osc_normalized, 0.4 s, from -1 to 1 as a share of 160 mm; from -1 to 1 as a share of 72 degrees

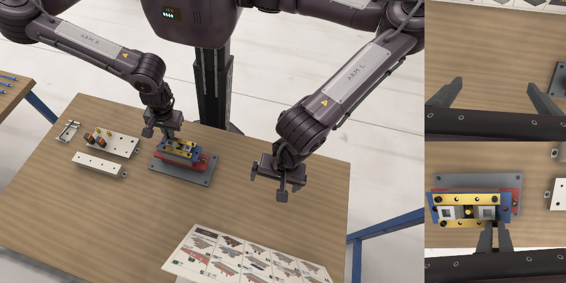R 352 -3 150, 0 -1 -100, 8 -100 1, 9. L 423 361 172, 0 0 -100, 1 -100 0, 110. Base. Camera 709 287 857, -46 -18 -87, -31 95 -3

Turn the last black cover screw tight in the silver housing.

[0.001, 0.013, 0.003, 0.002, -0.004, -0.258, 0.57, 0.000, 0.000, 0.000, 0.000, 0.000, 0.000, -1.00, 0.000, 0.000, 0.000]
